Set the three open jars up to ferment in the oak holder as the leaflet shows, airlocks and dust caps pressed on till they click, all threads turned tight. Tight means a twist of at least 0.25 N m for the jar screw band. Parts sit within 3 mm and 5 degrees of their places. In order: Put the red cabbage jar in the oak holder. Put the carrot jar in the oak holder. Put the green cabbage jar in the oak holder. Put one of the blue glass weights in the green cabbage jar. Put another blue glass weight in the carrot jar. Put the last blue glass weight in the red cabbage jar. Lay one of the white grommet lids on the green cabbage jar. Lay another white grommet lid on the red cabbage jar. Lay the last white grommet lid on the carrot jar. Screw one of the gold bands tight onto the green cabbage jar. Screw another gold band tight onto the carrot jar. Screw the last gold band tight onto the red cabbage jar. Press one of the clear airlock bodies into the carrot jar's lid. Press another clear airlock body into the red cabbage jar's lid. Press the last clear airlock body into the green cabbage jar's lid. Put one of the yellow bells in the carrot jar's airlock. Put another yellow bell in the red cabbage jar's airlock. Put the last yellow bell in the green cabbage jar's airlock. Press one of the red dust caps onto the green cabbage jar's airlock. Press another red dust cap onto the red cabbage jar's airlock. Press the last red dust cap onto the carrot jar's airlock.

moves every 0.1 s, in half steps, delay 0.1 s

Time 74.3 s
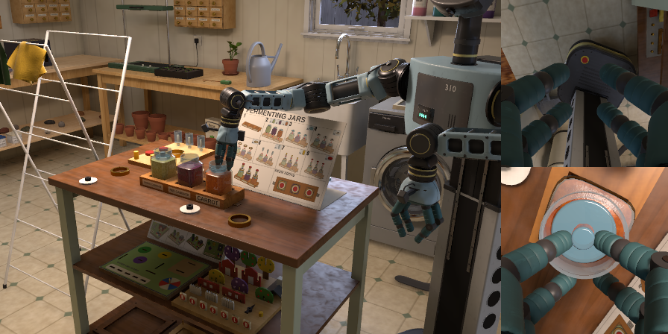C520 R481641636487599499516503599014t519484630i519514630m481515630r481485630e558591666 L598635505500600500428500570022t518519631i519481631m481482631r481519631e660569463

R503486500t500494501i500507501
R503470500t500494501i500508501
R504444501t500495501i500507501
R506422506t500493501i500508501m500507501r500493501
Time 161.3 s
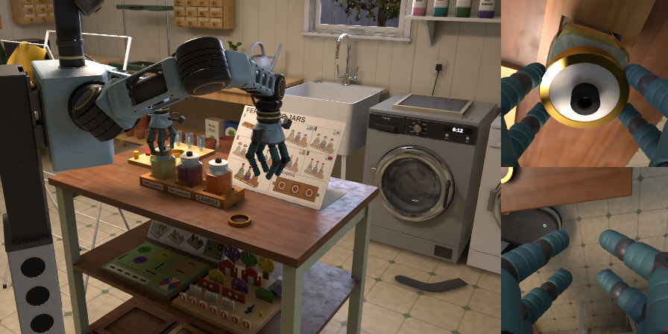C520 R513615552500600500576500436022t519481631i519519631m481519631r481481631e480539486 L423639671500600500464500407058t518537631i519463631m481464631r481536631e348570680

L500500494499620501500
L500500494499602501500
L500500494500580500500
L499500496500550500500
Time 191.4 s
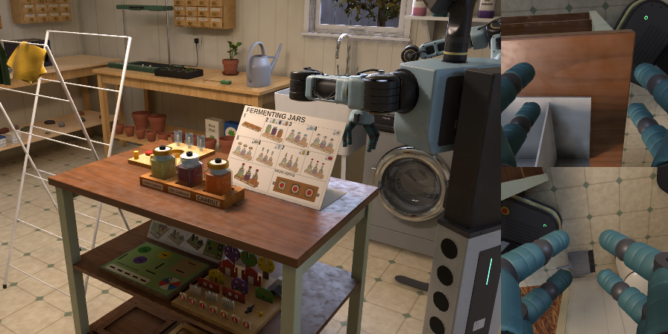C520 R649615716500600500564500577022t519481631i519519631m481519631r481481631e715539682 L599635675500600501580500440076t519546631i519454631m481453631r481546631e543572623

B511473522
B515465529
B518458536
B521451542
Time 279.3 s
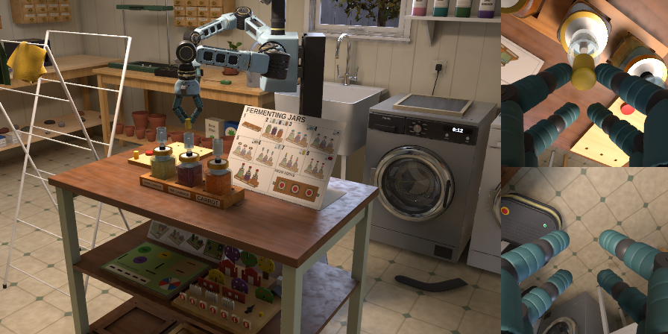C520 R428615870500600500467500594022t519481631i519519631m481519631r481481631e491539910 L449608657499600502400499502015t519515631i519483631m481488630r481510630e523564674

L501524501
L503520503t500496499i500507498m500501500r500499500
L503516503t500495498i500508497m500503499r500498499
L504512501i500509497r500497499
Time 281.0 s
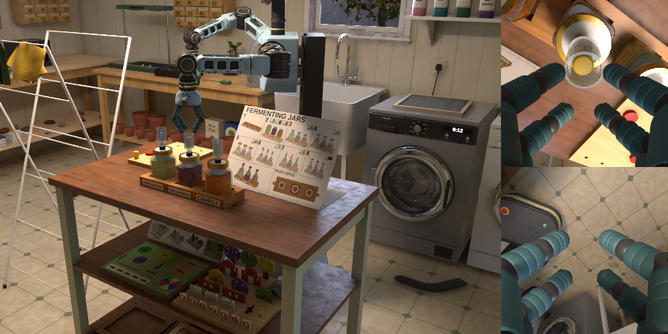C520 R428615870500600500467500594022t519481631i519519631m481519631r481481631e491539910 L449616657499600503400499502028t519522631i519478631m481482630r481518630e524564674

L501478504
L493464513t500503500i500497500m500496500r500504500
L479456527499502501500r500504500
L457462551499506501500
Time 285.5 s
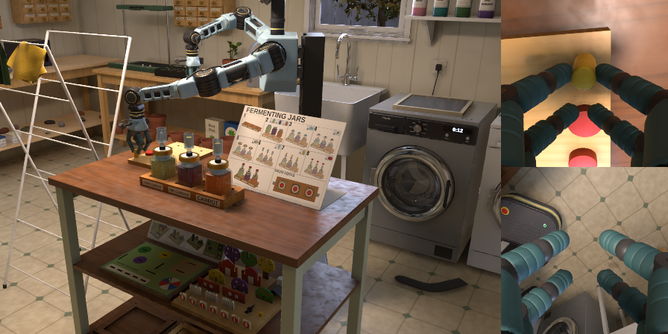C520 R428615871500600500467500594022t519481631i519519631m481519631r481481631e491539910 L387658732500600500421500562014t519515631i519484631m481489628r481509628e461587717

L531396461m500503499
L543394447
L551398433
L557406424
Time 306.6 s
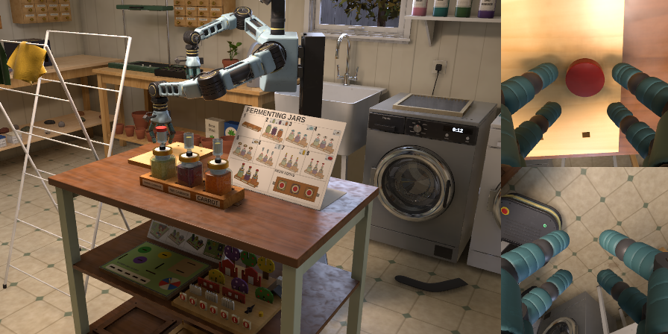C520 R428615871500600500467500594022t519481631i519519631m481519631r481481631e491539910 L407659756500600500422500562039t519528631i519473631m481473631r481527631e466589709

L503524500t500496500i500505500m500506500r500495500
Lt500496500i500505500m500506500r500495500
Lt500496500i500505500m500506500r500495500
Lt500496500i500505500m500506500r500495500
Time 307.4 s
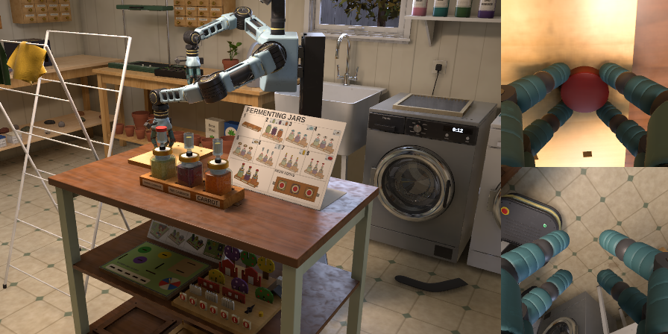C520 R428615871500600500467500594022t519481631i519519631m481519631r481481631e491539910 L407665756500600501422500562021t519519631i519481632m481482632r481518632e466592710

L511446477t500490496i500516493m500517492r500484493
L524426456i500514495m500516494
L534418432i500514495m500515494
L543422415
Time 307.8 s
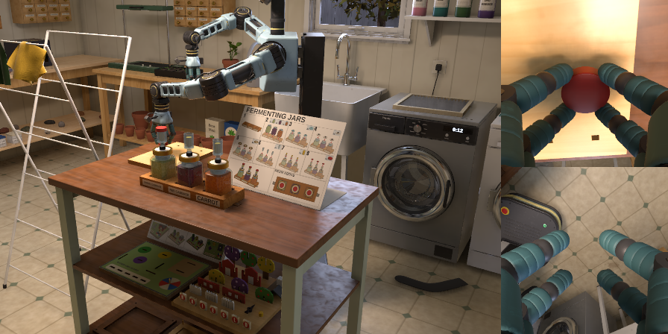C520 R428615871500600500467500594022t519481631i519519631m481519631r481481631e491539910 L409655751499600501422499562018t519518630i519483630m481485630r481517631e468588705

L546428404
L547432400
L549436399
L550440397
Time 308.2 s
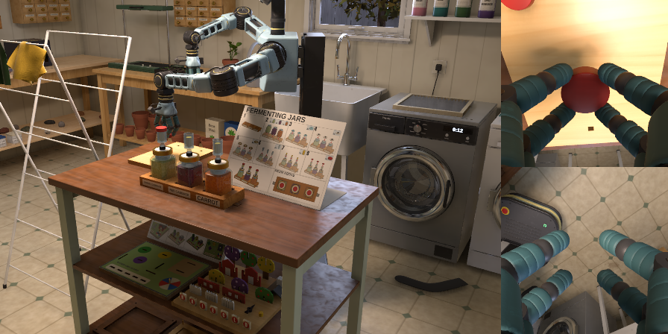C520 R428615870500600500467500594022t519481631i519519631m481519631r481481631e491539910 L417642735499600501422499562018t519518630i519483630m481485630r481517631e478582692

L552442396
L552444393
L552446393
L552448393
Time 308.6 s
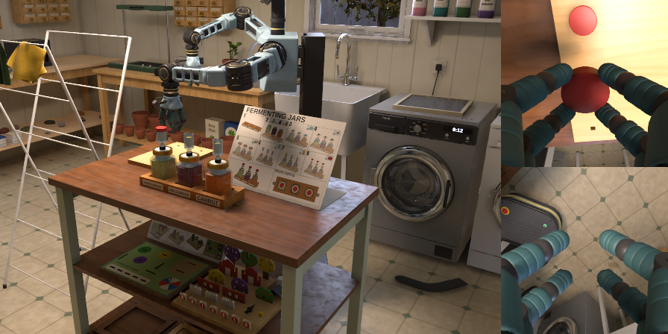C520 R428615870500600500467500594022t519481631i519519631m481519631r481481631e491539910 L425632716499600501422499562018t519518630i519483630m481485630r481517631e492575681

L553448394
L553448394
L552450393
L552452393
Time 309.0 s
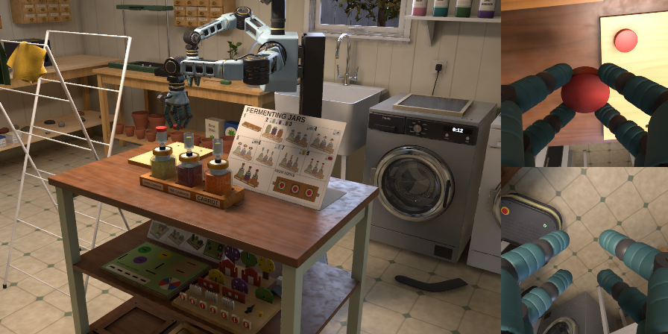C520 R428615870500600500467500594022t519481631i519519631m481519631r481481631e491539910 L434623697499600501422499562018t519518630i519483630m481485630r481517631e507569676

L552454393
L553454392
L555456393
L553460394e541494499
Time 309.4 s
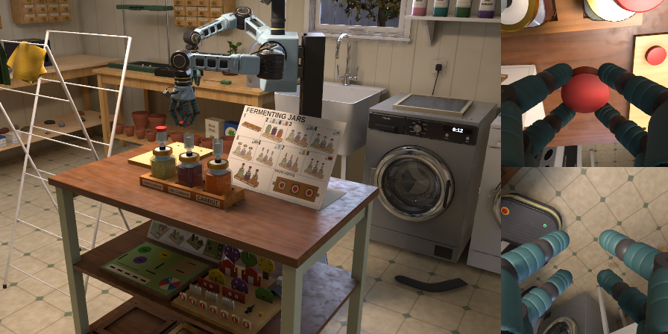C520 R428615870500600500467500594022t519481631i519519631m481519631r481481631e491539910 L443615678500600501422499562018t519518630i519483630m481485630r481517631e519565674

L549470404
L542482417
L532496441
L520506463499500499500
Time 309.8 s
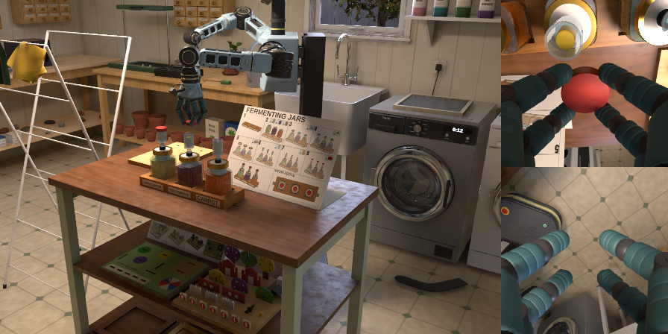C520 R428615870500600500467500594022t519481631i519519631m481519631r481481631e491539910 L451610661500600501422499562018t519518630i519483630m481485630r481517631e526563674

hold
L504504496
hold
hold
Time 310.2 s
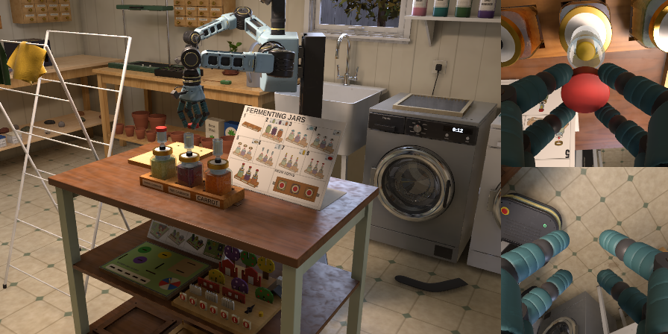C520 R428615870500600500467500594022t519481631i519519631m481519631r481481631e491539910 L453612658500600501422500562018t519518630i519483630m481485630r481517631e527563675

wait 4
L501496504
hold
hold
L503498503
hold
hold
L500498497497500503500
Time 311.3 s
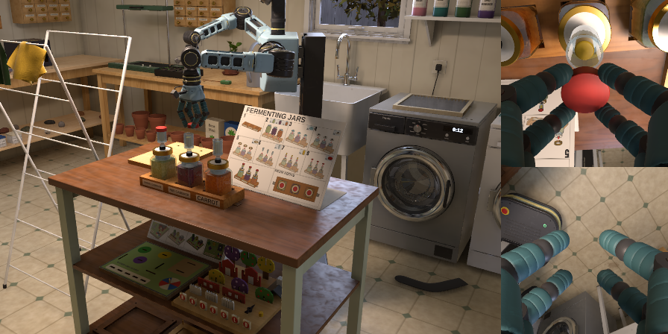C520 R428615870500600500467500594022t519481631i519519631m481519631r481481631e491539910 L453612658500600501422500562018t519518630i519483630m481485630r481517631e527563675

L494498491494500506500
L492500489489500508500
L490502487486500511500
L492506489484500513500
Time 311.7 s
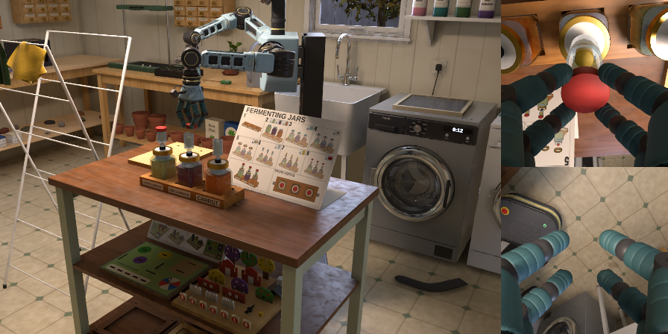C520 R428615870500600500467500594022t519481631i519519631m481519631r481481631e491539910 L452612656497600497422500562018t519518630i519483630m481485630r481517631e528563675

L494510491487500513500
L499514496491500508500
L500516500m500514495
L501512501
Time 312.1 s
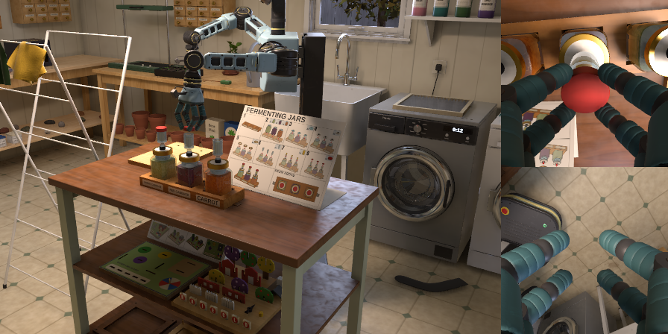C520 R428615870500600500467500594022t519481631i519519631m481519631r481481631e491539910 L450614654491599490422499562018t519518630i519483630m481485630r481517631e530562675

L501508501
hold
L504502501
L503502500
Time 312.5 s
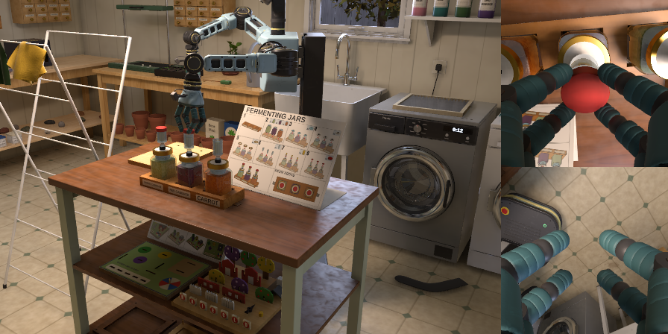C520 R428615870500600500467500594022t519481631i519519631m481519631r481481631e491539910 L450616654491599490422499562018t519518630i519483630m481485631r481516630e530562675

L500502497
L497500497
L497498497501500499500
L497498497506500494500
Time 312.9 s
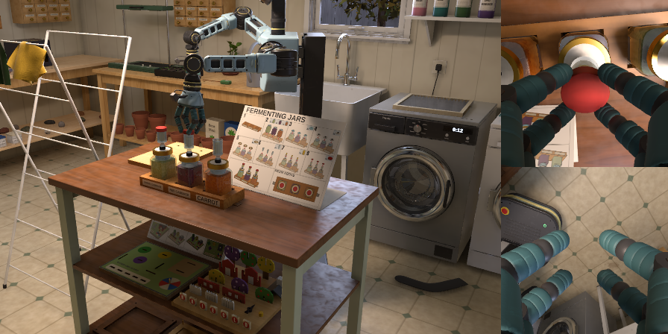C520 R428615870500600500467500594022t519481631i519519631m481519631r481481631e491539910 L450616654491599490422499562018t519518630i519483630m481485631r481516630e530562675

L500500497510500490500
L500502497514500489500
L500502500516500487500
L500502500513500490500
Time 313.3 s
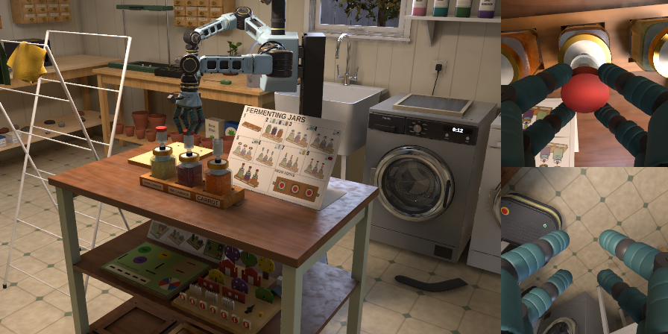C520 R428615870500600500467500594022t519481631i519519631m481519631r481481631e491539910 L449616653497600496422500562018t519518630i519483630m481485631r481516630e526563674

L503504503
hold
hold
hold
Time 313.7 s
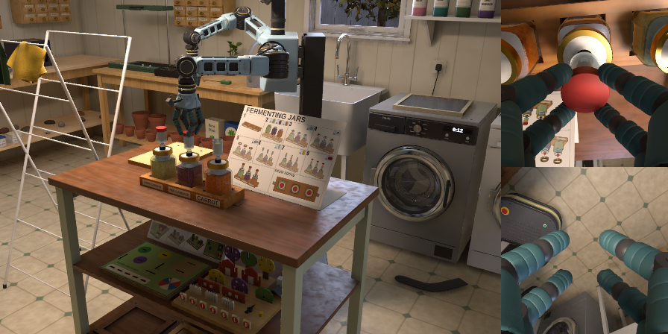C520 R428615870500600500467500594022t519481631i519519631m481519631r481481631e491539910 L449617653500600501422499562018t519518630i519483630m481485631r481516630e523564674

L501502501t499489496i500519492m500519492r500481492
L501508501t499481491i500530484m500530484r500470484
L501510501t499476488i500536478m500536478r500464478
L503512503r500464478
L503514503i500536477r500466478
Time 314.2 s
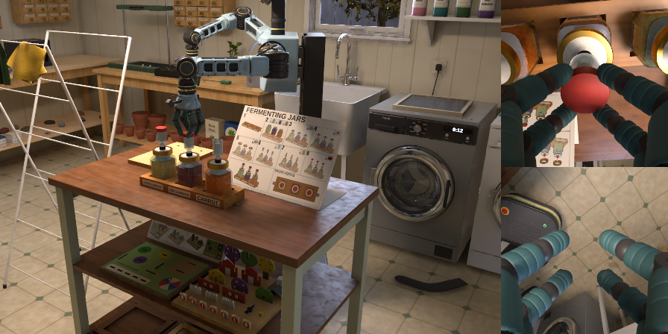C520 R428615870500600500467500594022t519481631i519519631m481519631r481481631e491539910 L449618653500600501422499562017t519516629i519484630m481486630r481515630e523564674

L501516501
L501520501
L501522501
L501522501m500533478
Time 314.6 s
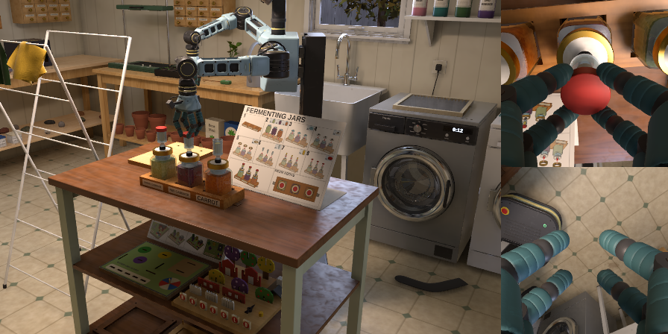C520 R428615871500600500467500594022t519481631i519519631m481519631r481481631e490539910 L450619653500600500422500562016t520516629i519484630m481488630r481513629e523564674

L500520500
L500510500
L500500500
L500494500501500499500
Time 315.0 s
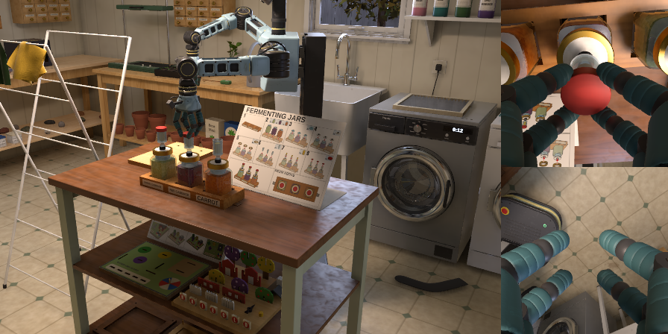C520 R428615871500600500467500594022t519481631i519519631m481519631r481481631e490539910 L450619653500600500422500562016t520516629i519484630m481488629r481513629e523564674

L501490501
L501490501
L503490503
hold
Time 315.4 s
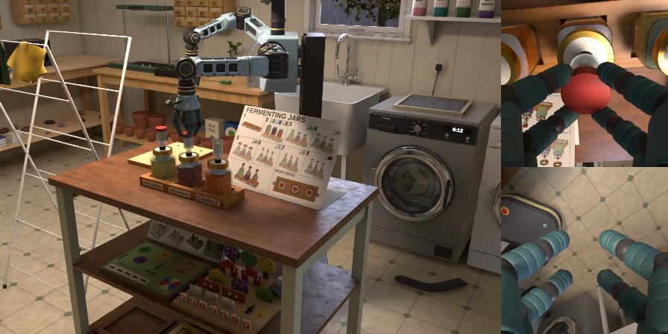C520 R428615870500600500467500594022t519481631i519519631m481519631r481481631e491539910 L449619653501600500422500562017t520516629i519484630m481488629r481513629e523564674

hold
L504498504t499488495i500520491m500518491r500482491
L504502504t499500500i500501500m500501500r500500499
Lt500502500i500498500m500498500r500502500
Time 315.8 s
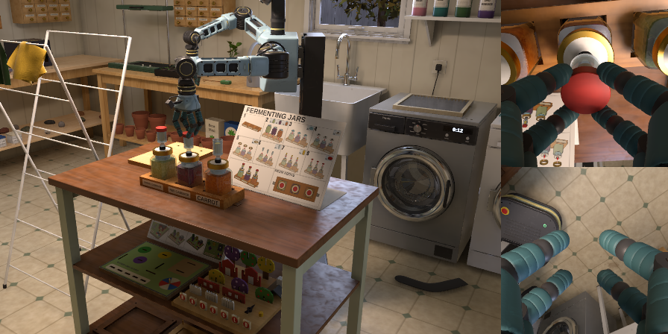C520 R428615870500600500467500594022t519481631i519519631m481519631r481481631e491539910 L449619653500600500422500562018t520517629i519483630m481488630r481514630e523564674

L503498503t500504500i500496500m500497500r500503500
L500486500t499511500i500490500m500487500r500511500
L500472500t499514501i500487500m500483500r500514500
L500456503t499510501m500483500r500514501
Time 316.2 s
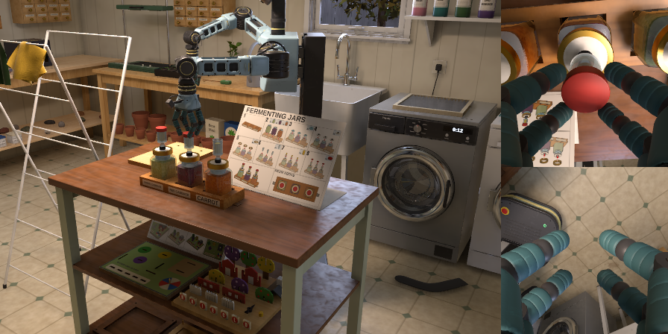C520 R428615870500600500467500594022t519481631i519519631m481519631r481481631e491539910 L449618653500600501422500562033t520525630i519476630m481479631r481522630e523564674

L499448510t499501501i500498500m500495500r500504501
L486454534t499497501r500499501
L471468559m500503500
L456490583
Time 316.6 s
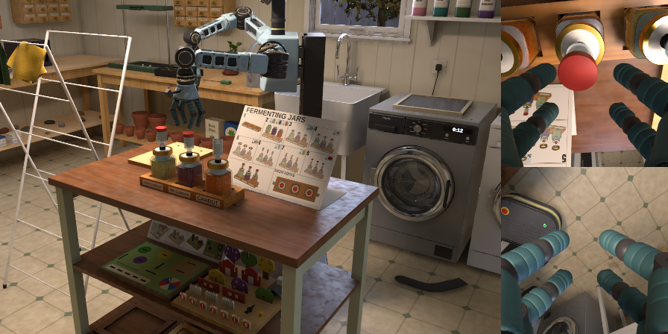C520 R428615870500600500467500594022t519481631i519519631m481519631r481481631e491539910 L448610656500600501422500562042t519529631i519471630m481470631r481529631e522564674

L447506600i500501501
L441516608
L441522611
L443528610
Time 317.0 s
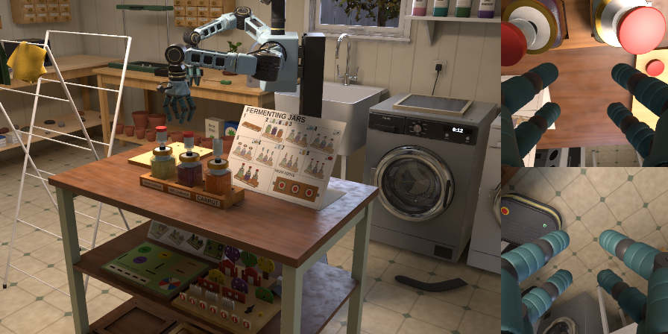C520 R428615870500600500467500594022t519481631i519519631m481519631r481481631e491539910 L438611674500600500422500562040t519528631i519472631m481471631r481528631e515566675

L444534608
L445542604
L447554600e432520519
L453570592
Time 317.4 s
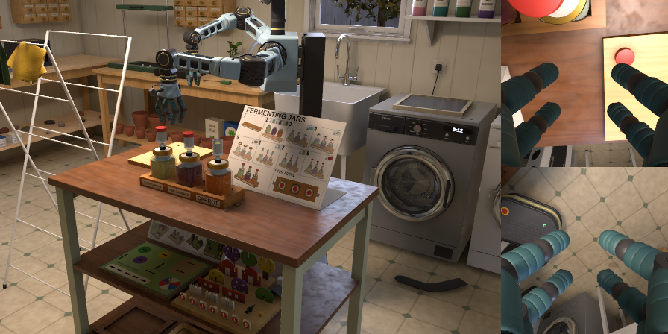C520 R428615870500600500467500594022t519481631i519519631m481519631r481481631e491539910 L427618692501600500422500562040t519528631i519472631m481471631r481528631e503570677

L457582582
L467596566
L474604551
L484602532
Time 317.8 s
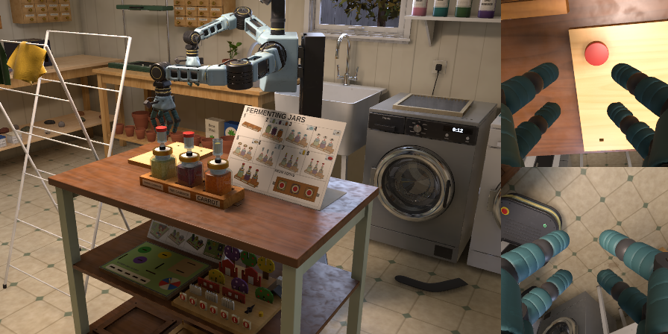C520 R428615871500600500467500594022t519481631i519519631m481519631r481481631e491539910 L419633706501600500422501562040t519528631i519472631m481471631r481528631e493574681

L493592518
L499570510
L500548503
L503524500
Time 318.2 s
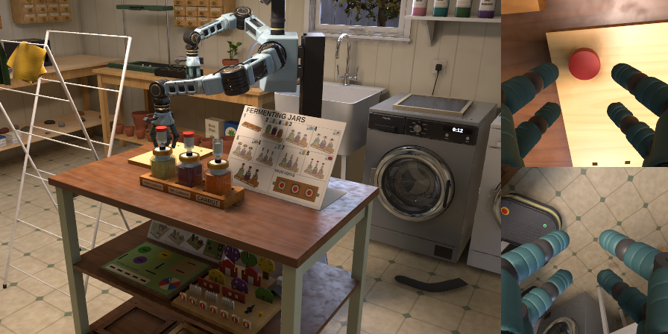C520 R428615870500600500467500594022t519481631i519519631m481519631r481481631e491539910 L417648710501600501422500562040t519528631i519472631m481471631r481528631e488579684

L503510500499500501500
hold
hold
hold
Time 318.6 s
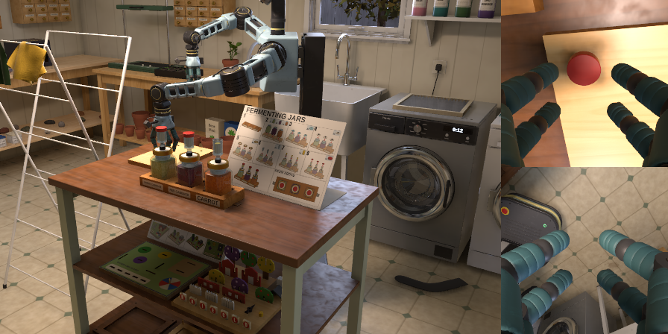C520 R428615870500600500467500594022t519481631i519519631m481519631r481481631e491539910 L417651710500600500422500562040t519528631i519472631m481471631r481528631e488580684

hold
L501498499
L503498497
hold
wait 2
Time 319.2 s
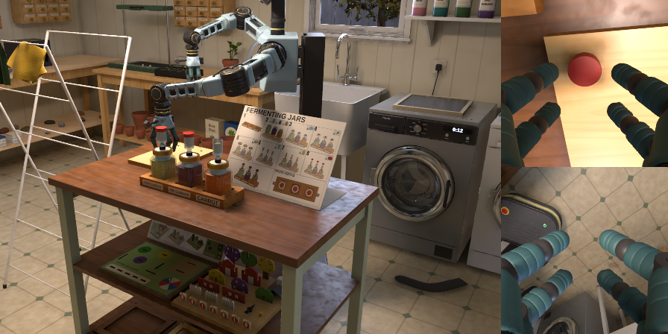C520 R428615870500600500467500594022t519481631i519519631m481519631r481481631e491539910 L418651710500600500422500562040t519528631i519472631m481471631r481528631e488580684

L504512501
L504530501
L506554503
L506566503t500494500i500506500m500504501r500495500
L506562503
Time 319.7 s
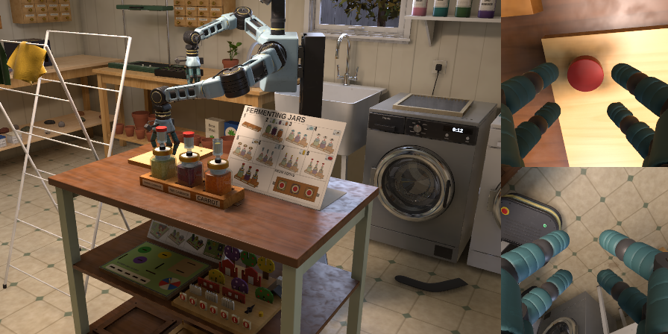C520 R428615870500600500467500594022t519481631i519519631m481519631r481481631e491539910 L418655710500600500422500562040t519528631i519472631m481471631r481528631e488582685

L504544501t500494500i500506500m500505501r500495500
L503524503t500494500i500506500m500505500r500495500
Lt500494500i500506500m500506500r500495500
Lt500494500i500506500m500506500r500495500
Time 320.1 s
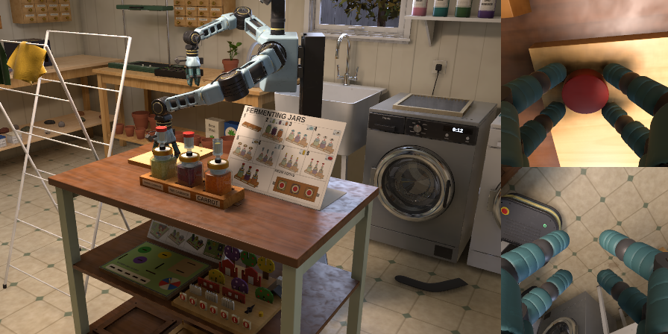C520 R428615870500600500467500594022t519481631i519519631m481519631r481481631e491539910 L418664710501600500422500562026t519521631i519479631m481476632r481522631e487585686

L503500500t500494500i500506500m500506500r500495500
Lt500498499i500504499m500504499r500497499
L501498499t500495497i500510496m500510496r500491496
L504486499t500491496i500515494m500516494r500484494
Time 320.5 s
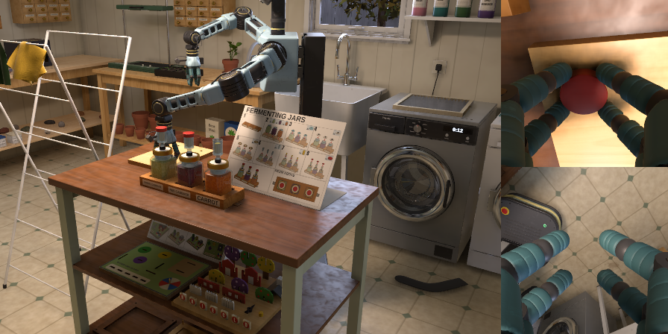C520 R428615871500600500467500594022t519481631i519519631m481519631r481481631e491539910 L418665710500600500422500562018t519516632i519483632m481480632r481520632e487585686

L510468499t500490496i500516493m500517493r500483493
L535446493
L565432489r500483494
L592428482r500484494
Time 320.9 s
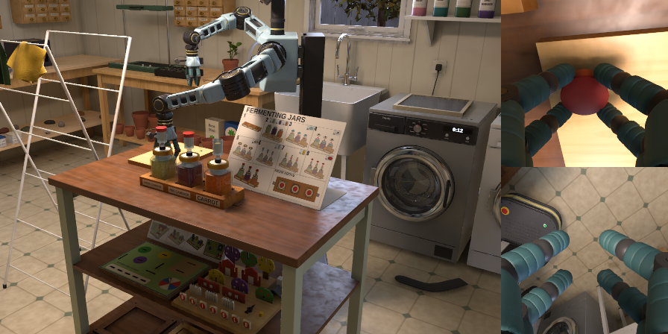C520 R428615870500600500467500594022t519481631i519519631m481519631r481481631e491539910 L420660710500600500422500562013t519514630i519485630m481482631r481518631e489583684

L608430478
L618436474
L620440471
L616442461
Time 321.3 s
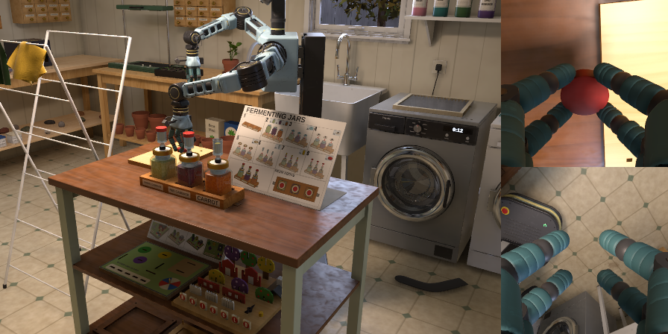C520 R428615870500600500467500594022t519481631i519519631m481519631r481481631e491539910 L437648706499600500422499562013t519514630i519485630m481482631r481518631e506573676

L606440446
L592438429e615444505
L578436414
L564436403
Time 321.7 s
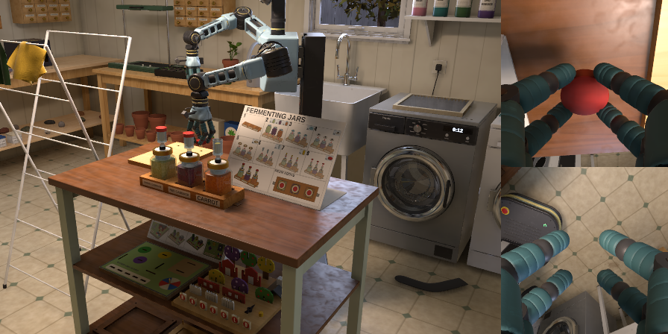C520 R428615870500600500467500594022t519481631i519519631m481519631r481481631e491539910 L456637697499600500422499562013t519514630i519485630m481482631r481518631e527561675

L552436393
L540438387
L532438384
L525442383e517498506
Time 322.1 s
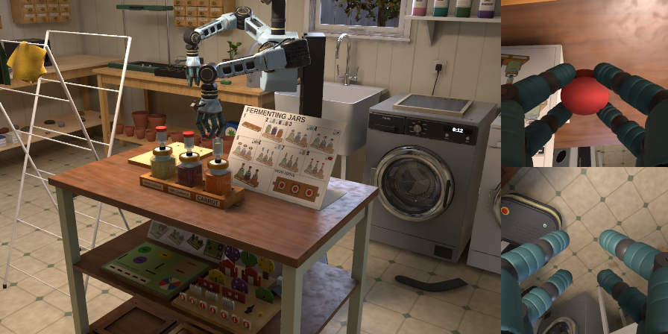C520 R428615870500600500467500594022t519481631i519519631m481519631r481481631e490539910 L466626679500600500422499562013t519514630i519485630m481482631r481518631e541555678

L518444384e503504500
L514450397e490506496
L511458411e486506494
L506468432
